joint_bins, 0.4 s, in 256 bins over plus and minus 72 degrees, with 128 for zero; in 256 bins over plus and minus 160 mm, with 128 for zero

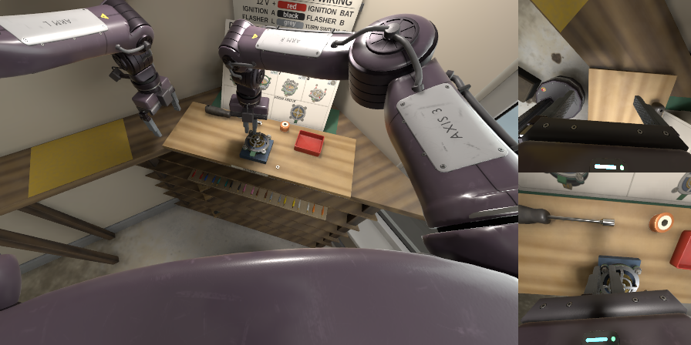R joints 97 0 -115 54 -73 20 -21, 591 -19 78, 0 0 -100, -23 -97 0, 15. L joints 108 23 -130 61 -68 30 15, 625 248 114, 0 0 -100, 92 -39 0, 110. Torso joints 757. Base. Camera 125 -4 591, 50 -5 -86, -9 -100 0

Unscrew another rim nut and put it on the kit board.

128 129 130 128 127 127 209 35 128 128 128 128 128 128 128 255 127 128 128 128
